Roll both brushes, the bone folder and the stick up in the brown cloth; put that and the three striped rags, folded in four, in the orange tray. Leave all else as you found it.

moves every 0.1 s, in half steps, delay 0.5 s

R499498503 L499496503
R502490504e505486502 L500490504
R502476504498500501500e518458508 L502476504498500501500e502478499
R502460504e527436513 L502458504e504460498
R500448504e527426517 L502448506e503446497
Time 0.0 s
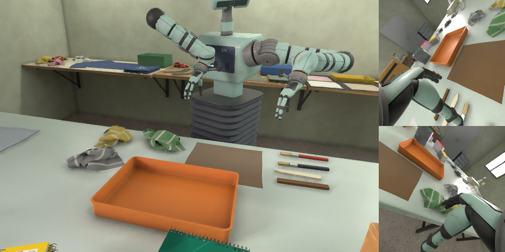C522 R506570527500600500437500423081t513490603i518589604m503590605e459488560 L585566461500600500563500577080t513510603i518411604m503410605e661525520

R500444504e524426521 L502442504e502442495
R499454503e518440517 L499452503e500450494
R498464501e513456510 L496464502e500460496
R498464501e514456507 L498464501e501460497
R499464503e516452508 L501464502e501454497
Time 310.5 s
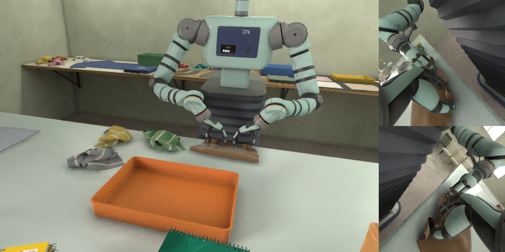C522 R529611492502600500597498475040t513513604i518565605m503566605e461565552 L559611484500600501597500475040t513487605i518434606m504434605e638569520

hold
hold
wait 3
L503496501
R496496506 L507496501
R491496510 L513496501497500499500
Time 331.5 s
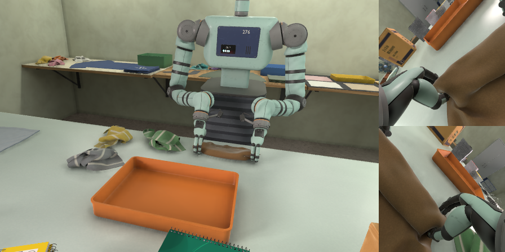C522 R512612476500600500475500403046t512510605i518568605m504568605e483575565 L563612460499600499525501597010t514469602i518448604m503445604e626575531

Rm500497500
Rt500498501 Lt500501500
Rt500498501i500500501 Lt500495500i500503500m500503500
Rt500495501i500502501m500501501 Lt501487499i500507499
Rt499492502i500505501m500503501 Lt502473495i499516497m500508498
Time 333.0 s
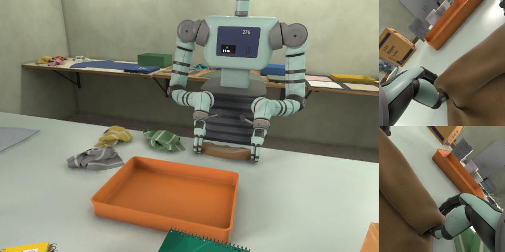C522 R512612476500600500475500403037t512515604i518565605m504564605e483575565 L563612460499600499525501597003t514465600i517451603m503448603e626575531

R500498500500500500500t501509497i500493498m500494499 Lt500509501
R501498502t500499502i500498500m500499501 Lt501508500i500498500
Rt500496503i500500501m500500501
Rt500496502m500500501 Lt501500500i499500500m500501500
Rt499493502i500502501m500502501 Lt501487498i499507499m500503499
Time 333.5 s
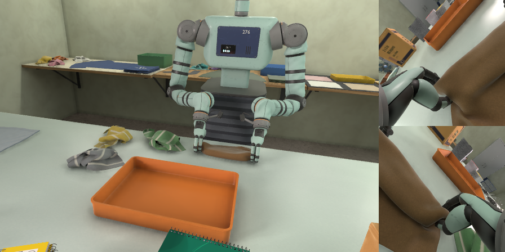C522 R512613476500600500475500403001t514538598i517550602m504555602e483575565 L563612460499600499525501597023t512477604i518442605m503440605e626575531

Rt499488503i500506502m500504501 Lt502474493i499516496m500508498
Rt499486503i500508502m500505501 Lt504465486i500522492m500511496
Rt500488503i500508502 Lt503473488i500517493m500510497
Rt500490502i500507501m500502501 Lt501488495i500509497m500505499
Rt500497501i500502501m500500501 Lt500491497i499508498
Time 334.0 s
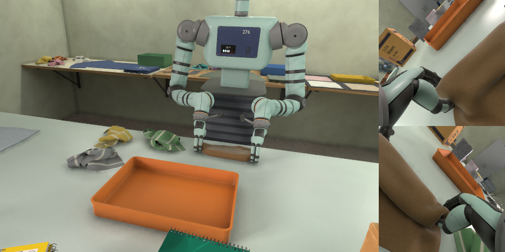C522 R512612476500600500475500403003t514536601i517550603m503553604e483575565 L563612460499600499525501597032t513484604i518439605m503439605e626575531

Rt501508499i500494499m500498500 Lt500493498i499508498m500501501
Rt502520494i500486496m500494498 Lt500497500i499505499m500500501
Rt503530487i499479492m500490496 Lt499501501i499503500m500500501
Rt502521491i500486495m500492497 Lt499502501i500502500
Rt501508497i500494498m500497499 Lt499503501i500501500m500499501
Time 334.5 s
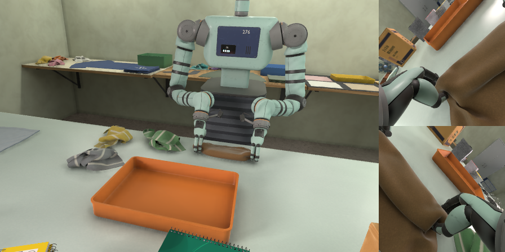C522 R512612476500600500475500403023t513523604i517558605m503558605e484575565 L563612460499600499525501597000t515463600i518450603m503450602e626575531

Rt502513494i500490496m500496499
Rt503520490i499485494m500493498 Lt500504502i500500501
Rt504523487i499482492m501492497 Lt499504502m500502501
Rt504524486i499481492m501492497 Lt500495499i500504499m500502500
Rt504525485i499480491m501491496 Lt502480491i499513494m501508497
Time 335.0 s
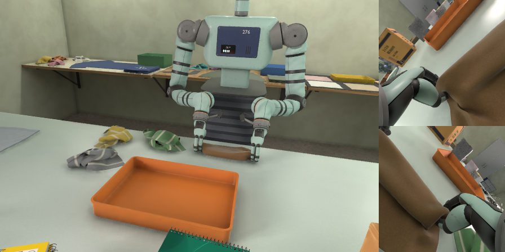C522 R512612476500600500475500403001t513536601i517549603m503551603e483575565 L563612460499600499525501597002t514464602i517451604m503449604e626575531

Lt504472485i499519491m501510495
Rt504525485i498480490m500491496 Lt504472484i499519490m501510495
Lt504472483i499520490
Rt505526485i499479490m500491496 Lt504472483m500509496
Lt504472483i498522489m499510495
hold
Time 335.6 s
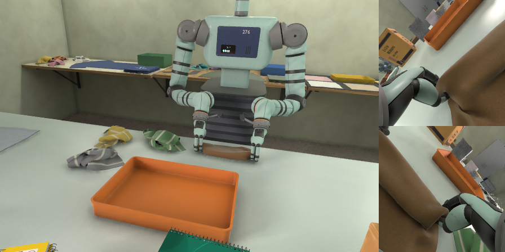C522 R512612476500600500475500403000t513538601i519548604m504550604e483575565 L563612460499600499525501597000t513465603i517453604m503451604e626575531

Rt505526484i499478489m500490495 Lt504471483m500511495
Rt505527484
Lt504471482i498523488
Lt504469481m502511494
hold
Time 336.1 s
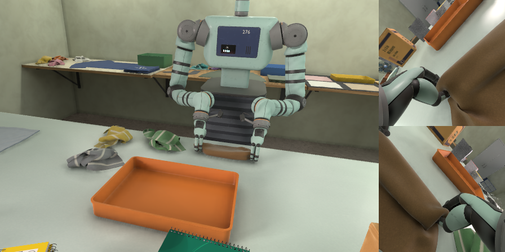C522 R512612476500600500475500403000t513538602i517548604m504549604e483575565 L563612460499600499525501597000t514464602i519452605m504452604e626575531

Rt505527483
Li498523488m501512494
hold
hold
hold
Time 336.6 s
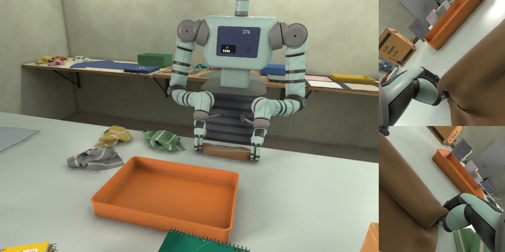C522 R512612476500600500475500403000t513538602i517548605m504549604e483575565 L563612460499600499525501597000t513464603i518453605m502453605e626575531

hold
hold
hold
hold
hold
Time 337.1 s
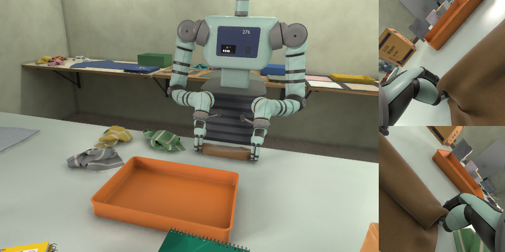C522 R512612476500600500475500403000t513538602i517548605m504549604e483575565 L563612460499600499525501597000t513464603i518453605m504453605e626575531

hold
hold
hold
hold
hold
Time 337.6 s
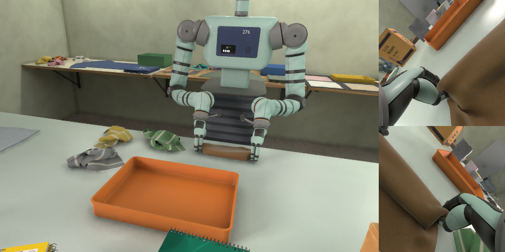C522 R512612476500600500475500403000t513538602i517548605m504549604e483575565 L563612460499600499525501597000t513464603i518453605m504453605e626575531

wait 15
R498496501 L500494500
R497490499 L500488500
R499484498499500503500 L498484501
R499480498m500490495 L498480501499500498500
R499478498498500501500 L498478501497500499500
R499478498 L500478500
R499476498496500502500 L500476500498500501500
R498474496 L498476501498500501500
R497476497498500501500 L497476499496500502500
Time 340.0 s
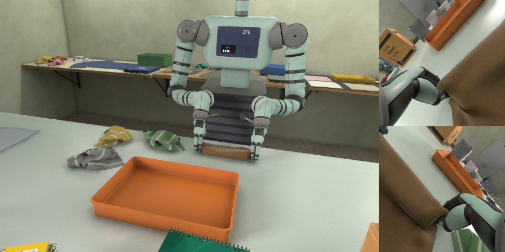C522 R511611476499600500475500403000t512538602i517548605m504548604e484575565 L563610460499600499525501597000t513464603i518453605m504453605e625575531

R498478496496500500500 L497478499496500500500
R499482498 L498482501
R498486501 L498486501498500501500
R500492500 L500490500
hold
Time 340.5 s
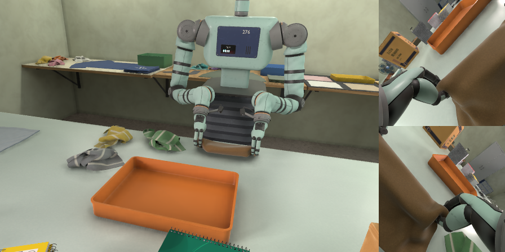C522 R511605475498600498475497403000t512538602i517548605m503548604e485575564 L563604459499600497525503597000t513464603i518453605m504453605e624575532

hold
hold
hold
hold
R497484497498500501500 L497486499498500501500e506498489
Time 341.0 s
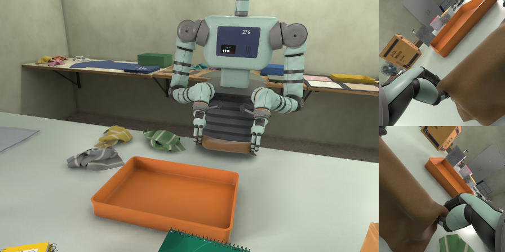C522 R511601474499600496475496403000t512538602i517548605m503548604e485575563 L562601459499600495525505597000t513464603i518453605m504453605e623575531

R494472492494500502500 L495474493496500502500e509496479
R491464484492500501500 L491466489494500502500e506494474
R488458481492500501500 L490460487493500503500e498496475
R485456478492500501500e489496479 L487458484493500503500e489498479
R484456476490500502500e488494477 L485458480492500501500e483498479
R483460475491500504500e488492477 L483462479490500502500e484496476
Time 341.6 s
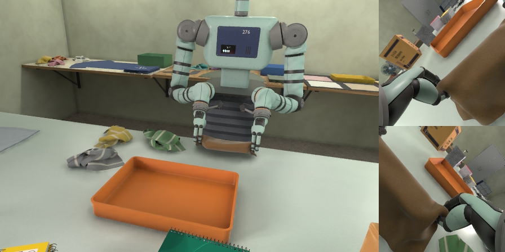C522 R510600473498600495475495403000t512538602i517548605m503548604e485575563 L562600458499600494525506597000t513464603i518453605m504453605e623575530

R481466475493500503500 L482466477491500504500e494492466
R477466471490500502500 L480466472491500504500e499486451
R475466465490500502500 L475466465490500502500e489486453
R471466462490500502500 L471468462490500502500e479486459
R468466459490500502500 L469468461491500504500e476486462
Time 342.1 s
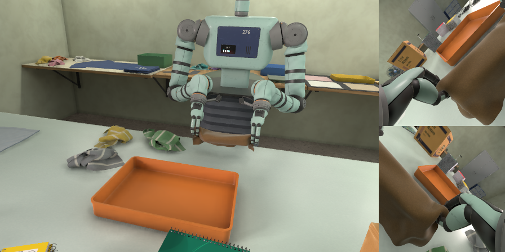C522 R507590467497599487475487404000t512538602i517548605m503548604e483574558 L559590453497599488525512596000t513464603i518453605m504453605e622574524

R469470461491500504500 L469468461491500504500e474486463
R470472463490500502500 L471470462490500502500e478484462
R474474468490500502500 L475474465490500502500e488480455
R477476471493500503500 L477478471493500503500e496476454
R482482477494500502500 L482482477494500502500e496480465
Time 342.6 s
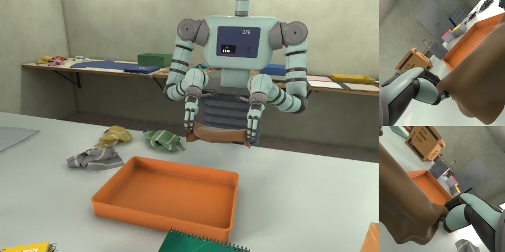C522 R500581457495598479476479405000t512538602i517548605m503548604e479571551 L552581444495598479524521595000t513464603i518453605m504453605e619571513

R488486486i499478489 L487486484496500502500
R493492494496502500500 L495492493
hold
L501496502498500501500
L501496502
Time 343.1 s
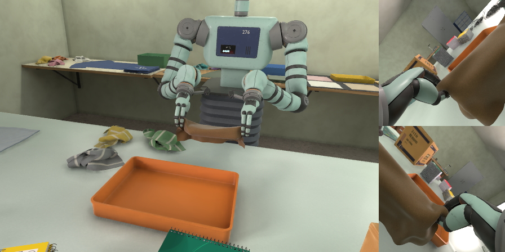C522 R492574447493596472477471407000t512538602i517548605m503548604e473568544 L544575433493596472524529593000t513464603i518453605m504453605e614566502

hold
hold
hold
hold
hold
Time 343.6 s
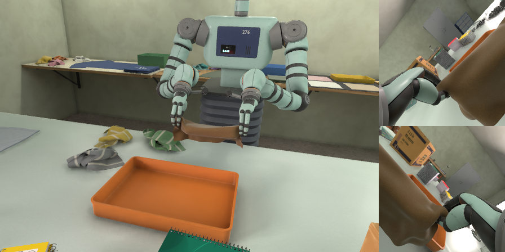C522 R490573444492595469476468408000t512538602i518547605m503548604e472567542 L542573431493595470523531592000t513464603i518453605m504453605e613565499

hold
hold
hold
hold
hold
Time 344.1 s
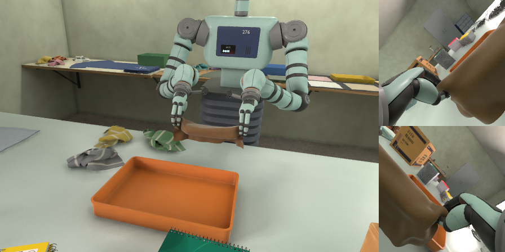C522 R490573444492595469476468408000t512538602i518547605m503548604e472567542 L542573431492595470523531592000t513464603i518453605m504453605e613565499

hold
hold
hold
hold
hold
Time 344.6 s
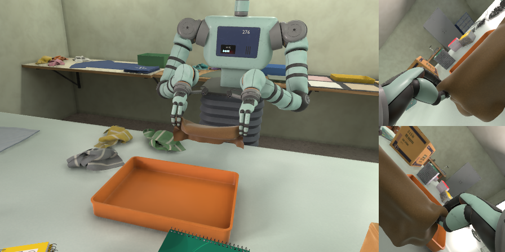C522 R490573444492595469476468408000t512538602i518547605m503548604e472567542 L542573431492595470523531592000t513464603i518453605m504453605e613565499

hold
hold
hold
hold
hold
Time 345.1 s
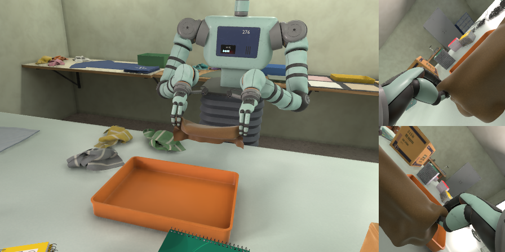C522 R490573444492595469476468408000t512538602i518547605m503548604e472567542 L542573431492595470523531592000t513464603i518453605m504453605e613565499

hold
hold
hold
hold
hold
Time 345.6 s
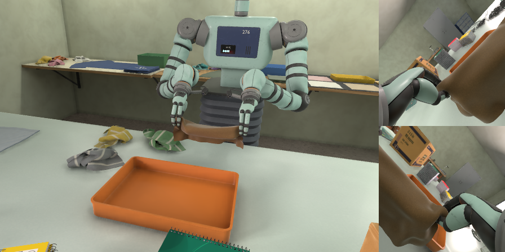C522 R490573444492595469476468408000t512538602i518547605m503548604e472567542 L542573431492595470523531592000t513464603i518453605m504453605e613565499

hold
hold
hold
hold
hold
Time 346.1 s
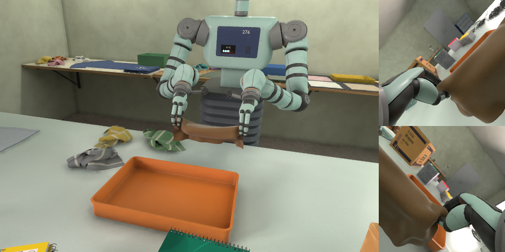C522 R490573444492595469476468408000t512538602i518547605m503548604e472567542 L542573431492595470523531592000t513464603i518453605m504453605e613565499

hold
hold
hold
hold
hold
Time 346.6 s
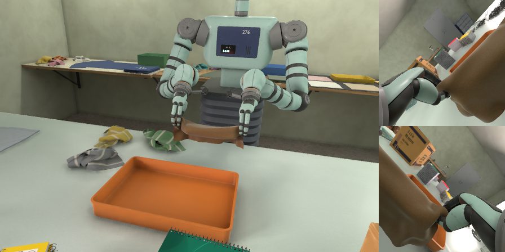C522 R490573444492595469476468408000t512538602i518547605m503548604e472567542 L542573431492595470523531592000t513464603i518453605m504453605e613565499

hold
hold
hold
hold
hold
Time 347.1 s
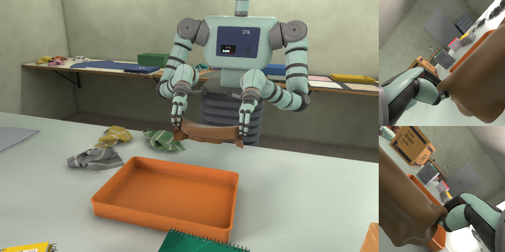C522 R490573444492595469476468408000t512538602i518547605m503548604e472567542 L542573431492595470523531592000t513464603i518453605m504453605e613565499

hold
hold
hold
hold
hold
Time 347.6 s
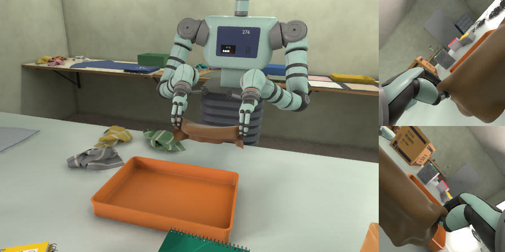C522 R490573444492595469476468408000t512538602i518547605m503548604e472567542 L542573431492595470523531592000t513464603i518453605m504453605e613565499

hold
hold
hold
hold
hold
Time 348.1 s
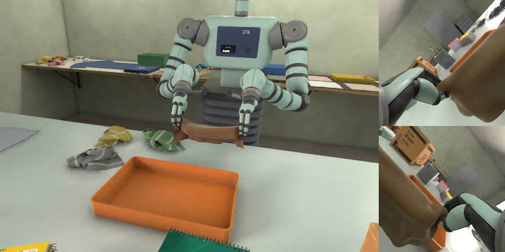C522 R490573444492595469476468408000t512538602i518547605m503548604e472567542 L542573431492595470523531592000t513464603i518453605m504453605e613565499

hold
hold
hold
hold
hold
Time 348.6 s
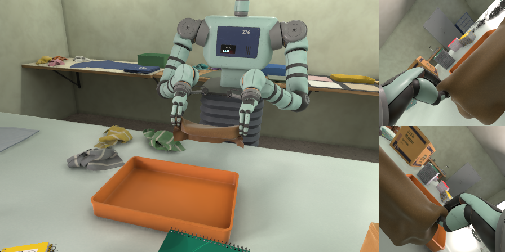C522 R490573444492595469476468408000t512538602i518547605m503548604e472567542 L542573431492595470523531592000t513464603i518453605m504453605e613565499

hold
hold
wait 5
R500496500 L500496500
R494492492 L494492492498500501500
R485488480498498501500 L485488480496500502500
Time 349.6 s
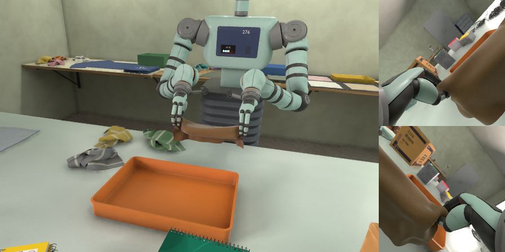C522 R490573444492595469476468408000t512538602i518547605m503548604e472567542 L542573431492595470523531592000t513464603i518453605m504453605e613565499

R476486469496498502500 L479486470496500502500
R471484462494500502500 L473482461494500502500
R471482456494500502500 L469480456493500503500
R469480452494500502500 L468480453493500503500m500512494
R469480452494500500500 L469480450494502500500e479458455
R469482452494500500500 L471482451494502500500e487448447
R471486451494500502500 L473484450494500502500e484452455
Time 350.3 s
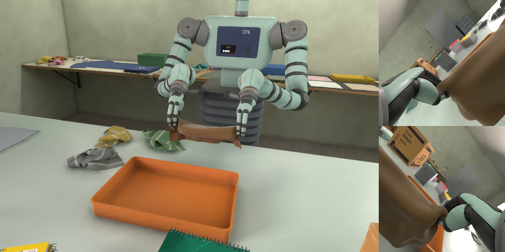C522 R486571438492594468477467409000t512538602i518547605m503548604e470565539 L539571425492594468523533591000t513464603i518453605m504453605e610562496

R475488450494500502500 L475484450e473458466
R474488448 L474486448496500502500e466458471
R473488446496500502500 L473488446e463454472
R474490448496500502500 L476488447496500502500e461452475
R477490453 L478488453i498524487
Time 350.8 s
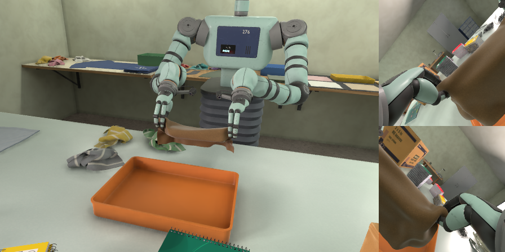C522 R477567424491593463477462410000t512538602i518547605m503548604e467558530 L530567411491592462523539589000t513464603i518453605m504453605e604553485

R483490464496500502500 L483490464497500503500
R490490476 L489492474
R497492488 L495494489
L502494499
hold
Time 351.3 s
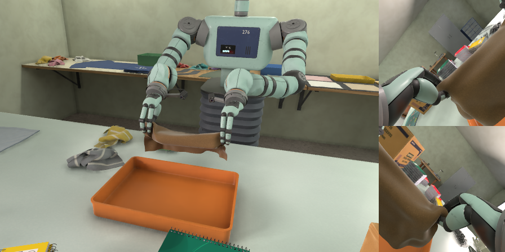C522 R470565409490591461478459411000t512538602i518547605m503548604e466549520 L522565396490591460523541588000t513464603i518453605m504453605e595541477

hold
hold
hold
R502496504
L502496506
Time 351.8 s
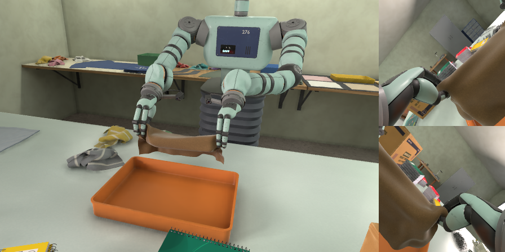C522 R468565404489591460478458412000t512538602i518547605m503548604e466544515 L520564391489591459522542588000t513464603i518453605m504453605e589535475

hold
hold
hold
hold
hold
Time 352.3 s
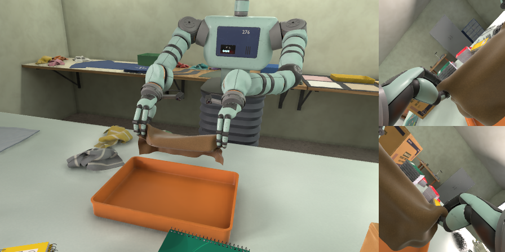C522 R468565404489591460478458412000t512538602i518547605m503548604e466544515 L520564391489591459522542588000t513464603i518453605m504453605e589535475

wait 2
R503500503 L503500503
R503512501e508520494 L503512501e490526506
R501530502e515546494 L501530502e483556511
R501546502502500499500e517562493 L501546502e483570511
R502550499e517562495 L502552499499500498500e485570511
R503548501e513562495 L501546502e486566508
